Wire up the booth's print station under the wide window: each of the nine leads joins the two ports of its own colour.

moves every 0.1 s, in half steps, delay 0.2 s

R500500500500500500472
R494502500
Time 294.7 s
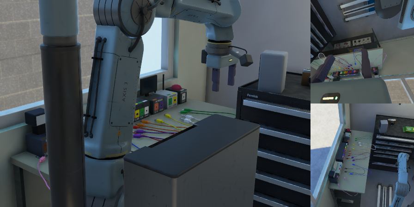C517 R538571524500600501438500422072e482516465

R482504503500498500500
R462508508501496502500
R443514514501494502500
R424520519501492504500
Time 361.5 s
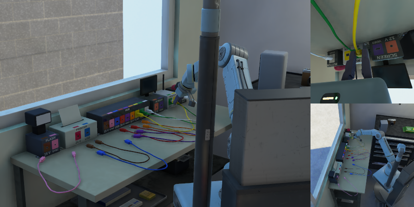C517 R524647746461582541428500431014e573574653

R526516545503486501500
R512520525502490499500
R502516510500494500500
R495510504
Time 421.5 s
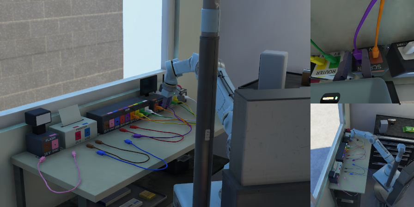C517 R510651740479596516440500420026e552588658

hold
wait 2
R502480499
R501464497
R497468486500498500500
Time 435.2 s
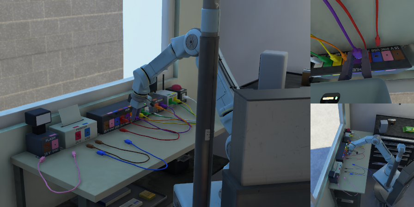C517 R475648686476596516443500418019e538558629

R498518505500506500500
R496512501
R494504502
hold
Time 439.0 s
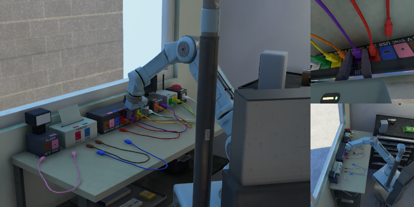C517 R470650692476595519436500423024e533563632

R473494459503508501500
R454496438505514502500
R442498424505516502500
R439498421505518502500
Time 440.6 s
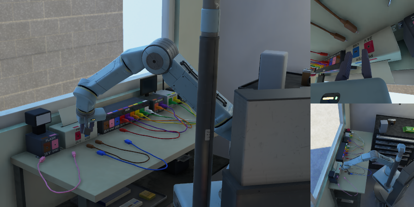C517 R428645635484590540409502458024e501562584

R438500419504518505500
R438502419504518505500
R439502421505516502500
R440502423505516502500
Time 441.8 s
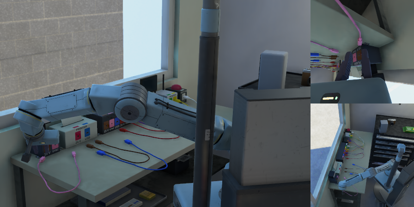C517 R397648593493586551401500486024e481592559

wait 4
R499500503
hold
hold
hold
R496512512500502500500
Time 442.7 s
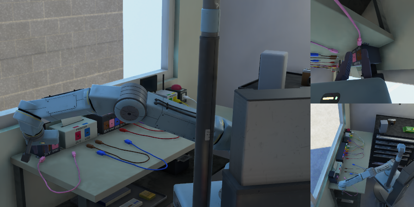C517 R397648594493586551401500486024e481592559

R494526522
R494540524
R497542519
R496536512
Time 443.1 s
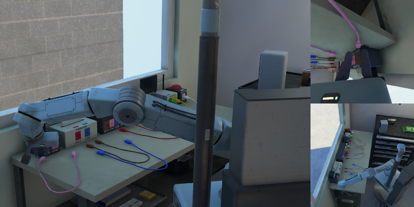C517 R396652597494586551401500487024e479594560

R497522503
hold
R502502499
hold
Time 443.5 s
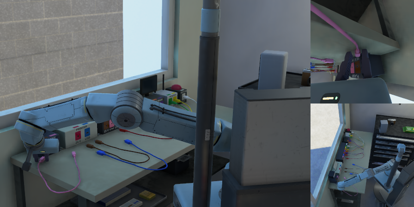C517 R396658599493586551401500487024e478598562

R500500500
R500500500498500501475
R504500500
R507500502
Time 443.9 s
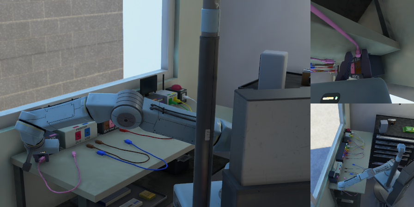C517 R396659599493586551401500487024e478598562

hold
hold
hold
hold
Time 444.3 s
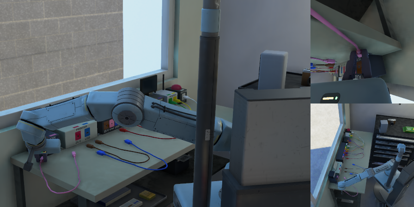C517 R397659599493586550401500487013e479596561

hold
R506490498501490502500
R512480493501482502500
R525474497500474500500
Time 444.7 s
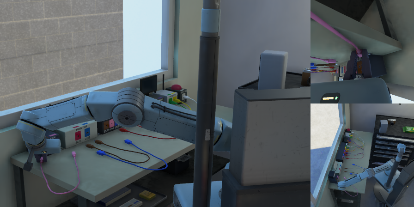C517 R397658598494586550401500487012e479596561

R530478505499468498500
R536482514500464500500
R535488518500462500500
R535492523500464500500
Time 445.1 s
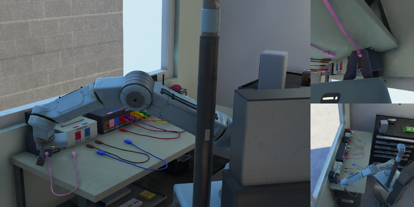C517 R403653599482586548406499466011e485583560

R534494525500464500500
R534494525500464500500
R534492525500464500500
R528496523500466500500
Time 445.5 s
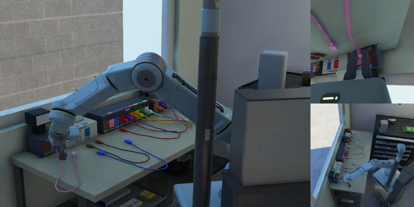C517 R410652604469586541419499441011e493569565

R520498522500470500500
R507502517500478500500
R496502512500486500500
R492502507
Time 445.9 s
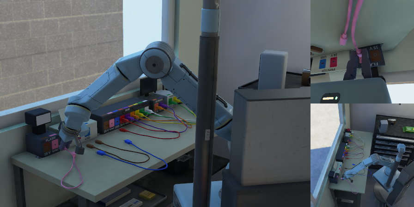C517 R415651609460586533435499424011e500562574

R494502507
hold
hold
hold
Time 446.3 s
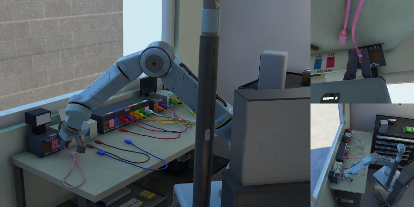C517 R414651611459586531439499421011e500562578

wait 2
R498500501500498500500
R493498503500496500500
R491498506500496500500
R491500506
R492500507500498500500
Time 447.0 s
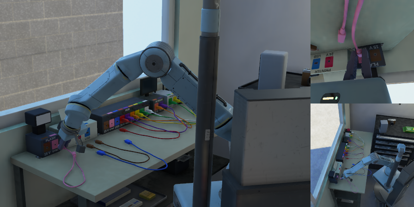C517 R413651611458586531440499420011e500562579

R492502507
R494502507
R492500507
R491500510
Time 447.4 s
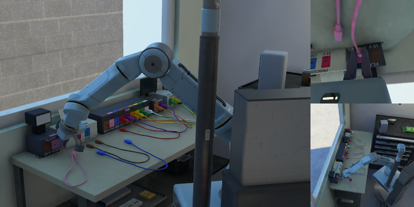C517 R412651612458586530441499419011e499563581

R492502512
R492502512
R491502514
R489502515
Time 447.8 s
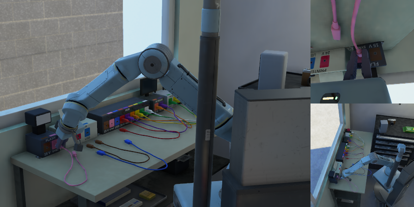C517 R411651613458586530441499419011e499564582

R486502518
R485502521
R486502520
R487502522
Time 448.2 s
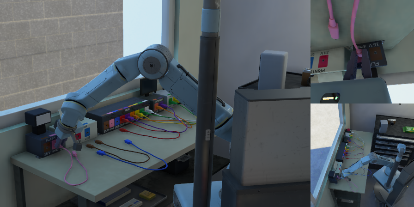C517 R410651614459586529441499419011e498565583

hold
hold
R494500511
R501500502
R502500499
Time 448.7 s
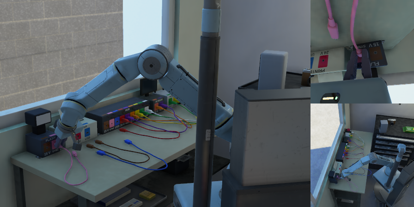C517 R410651614459586529441499419011e498565583

hold
hold
R500500500500502500510
R498500501500500500505
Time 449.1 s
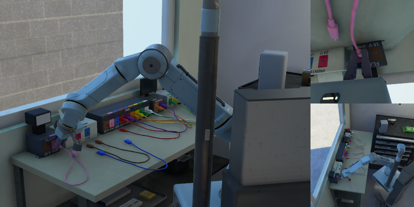C517 R410651614458586530441499419011e498565582

hold
hold
hold
hold
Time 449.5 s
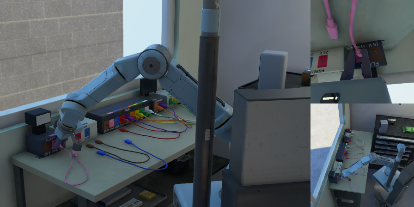C517 R409651614458586530441499419017e498565582

hold
R502480499
R504464500
R512468504497500499500
R521486509496500495503
R540496521494498490500
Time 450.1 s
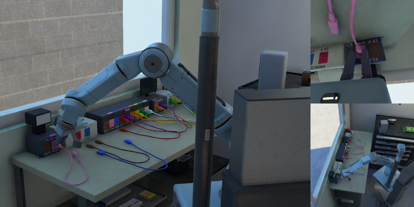C517 R410647614458586530441499419016e500563582

R563500533490498485500
R578504545486496480500
R580506546486496480500
R572510542486496482500
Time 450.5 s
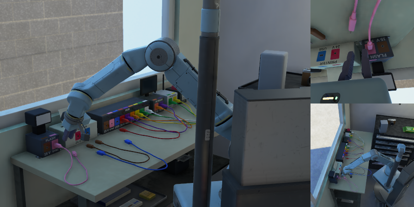C517 R419646618464590525442500419019e505559589

R561510534490498485500
R542510524494498490500
R525510514
R509506507499500498500
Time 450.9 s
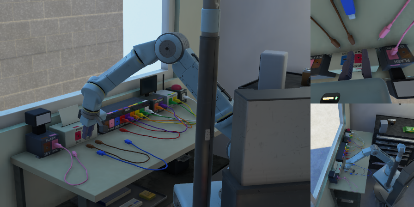C517 R434647627476596516444499417019e513556599

hold
R500500500
hold
hold
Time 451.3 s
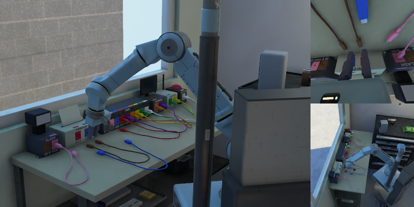C517 R438649629478597514444500417019e514556601

R495514504
R490528506
R488540507
R491542506
R497534503
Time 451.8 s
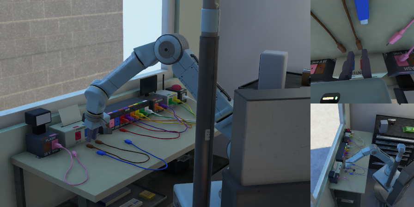C517 R436653630478597514444500417019e512558602

R498522501
hold
R500502500
hold
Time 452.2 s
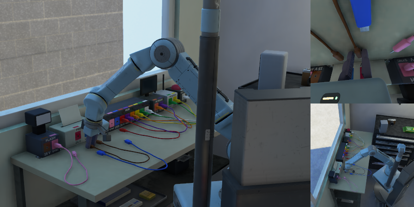C517 R435659631478597514444500417019e509561603

hold
R501500502500500500480
R501500504
hold
hold
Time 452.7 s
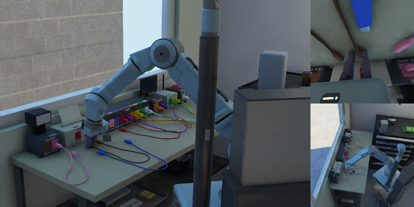C517 R435659631478597514444500417013e508562603

hold
R502486499
R506470498500502500500
R507456497
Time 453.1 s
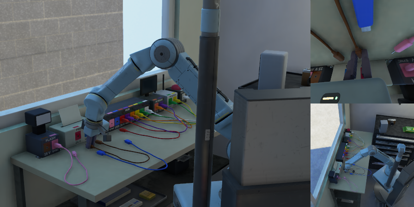C517 R435659631478597514444500417011e509562604

R502452493
R484462481500502500500
R462482463500504500500
R441494448500504500500
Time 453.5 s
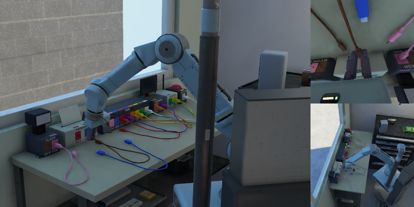C517 R436649630478597515443500418011e512557602

R427498439500504500500
R422500434500504500500
R422500434500504500500
R427500439500504500500
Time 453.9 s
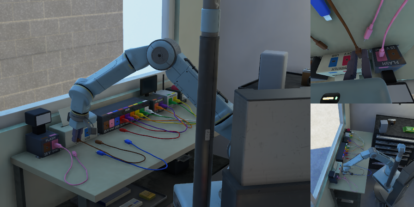C517 R423648618479597515441500419011e505561595

R436502448500504500500
R458508465
R480516486501502502500
R493520498
